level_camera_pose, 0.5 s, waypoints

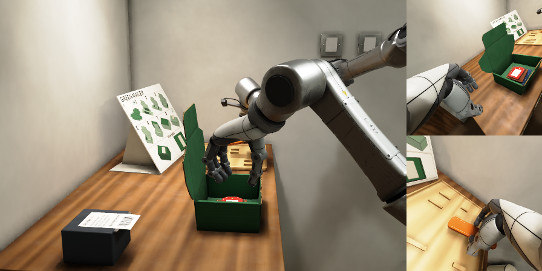R 155 391 1650, 0 100 2, 14 -2 99, 15, tips 16 29 122, 18 72 124, 7 49 68, -11 47 61. L 67 260 814, 6 96 27, 85 9 -52, 40, tips 14 -22 134, 25 -79 135, 7 -79 135, -11 -79 131. Base. Camera 463, 0 22 98, 100 1 0
R539598663500600502514498599015t500500500i500500500m500500500r500500500 L517565453506596527585509448040t500500500i500500500m500500500r500500500 B500500500

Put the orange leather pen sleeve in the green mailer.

R539590661501600501515499599000t500506499i501494498 L517565453506596527585509448041t500501500r500501500
